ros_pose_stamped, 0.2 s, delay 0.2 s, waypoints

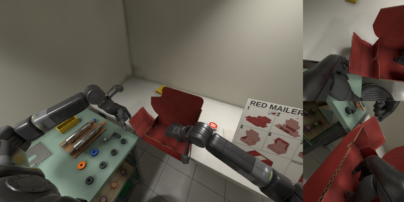R 451 58 838, 35 -6 -93, 16 99 0, 29, tips 15 16 125, 15 78 126, 6 43 74, -10 40 66, -22 39 59. L 388 289 924, -29 -61 -73, -84 -21 51, 67, tips 15 10 124, 15 -101 124, 6 -43 74, -10 -40 66, -21 -39 60. Base. Head 22 38. Camera 89 35 1392, 71 30 -64, 38 -93 -1
right_pose: {position: {x: 0.4509, y: 0.0580, z: 0.8378}, orientation: {x: 0.079, y: 0.980, z: -0.014, w: 0.181}}
right_gripper: {position: 0.0294}
right_thumb: {thumb_x: 0.0146, thumb_y: 0.0161, thumb_z: 0.1247}
right_index: {index_x: 0.0149, index_y: 0.0777, index_z: 0.1255}
right_middle: {middle_x: 0.0059, middle_y: 0.0434, middle_z: 0.0740}
right_ring: {ring_x: -0.0099, ring_y: 0.0402, ring_z: 0.0657}
right_little: {little_x: -0.0217, little_y: 0.0392, little_z: 0.0592}
left_pose: {position: {x: 0.3878, y: 0.2891, z: 0.9242}, orientation: {x: 0.777, y: -0.513, z: 0.053, w: 0.361}}
left_gripper: {position: 0.0673}
left_thumb: {thumb_x: 0.0151, thumb_y: 0.0102, thumb_z: 0.1236}
left_index: {index_x: 0.0146, index_y: -0.1007, index_z: 0.1244}
left_middle: {middle_x: 0.0064, middle_y: -0.0434, middle_z: 0.0744}
left_ring: {ring_x: -0.0100, ring_y: -0.0400, ring_z: 0.0659}
left_little: {little_x: -0.0213, little_y: -0.0394, little_z: 0.0599}
base: {forward: 0.0000, left: 0.0000, turn_left: 0.000}
head: {pan: 0.386, tilt: 0.661}

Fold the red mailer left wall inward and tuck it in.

right_pose: {position: {x: 0.4504, y: 0.0560, z: 0.8260}, orientation: {x: 0.079, y: 0.981, z: -0.011, w: 0.175}}
right_gripper: {position: 0.0142}
right_thumb: {thumb_x: 0.0214, thumb_y: 0.0207, thumb_z: 0.1242}
right_index: {index_x: 0.0148, index_y: 0.0775, index_z: 0.1250}
right_middle: {middle_x: 0.0058, middle_y: 0.0445, middle_z: 0.0728}
right_ring: {ring_x: -0.0100, ring_y: 0.0410, ring_z: 0.0650}
right_little: {little_x: -0.0210, little_y: 0.0389, little_z: 0.0584}
left_pose: {position: {x: 0.3864, y: 0.2861, z: 0.9304}, orientation: {x: 0.729, y: -0.588, z: 0.075, w: 0.342}}
left_gripper: {position: 0.0651}
left_thumb: {thumb_x: 0.0152, thumb_y: 0.0092, thumb_z: 0.1240}
left_index: {index_x: 0.0156, index_y: -0.0967, index_z: 0.1264}
left_middle: {middle_x: 0.0064, middle_y: -0.0434, middle_z: 0.0745}
left_ring: {ring_x: -0.0100, ring_y: -0.0400, ring_z: 0.0658}
left_little: {little_x: -0.0216, little_y: -0.0387, little_z: 0.0594}
